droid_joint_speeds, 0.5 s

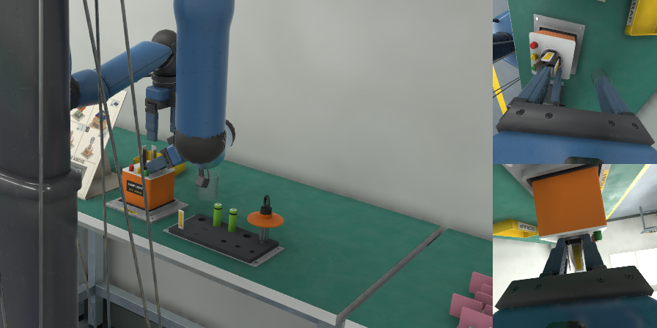R joints -27 0 81 56 -61 -81, 391 124 121, 3 83 -56, -100 3 0, 30. L joints -10 4 107 0 -110 -81, 445 148 190, 1 0 -100, 100 -3 1, 80. Torso joints 832. Base. Camera -966 -957 765, 80 49 -34, 54 -84 7

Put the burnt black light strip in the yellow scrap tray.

[0.00, 0.00, -0.01, 0.00, 0.00, 0.00, 0.69, -0.05, -0.36, 0.33, 0.01, 0.04, 0.06, 0.87, 0.000, 0.000, 0.000, 0.000]
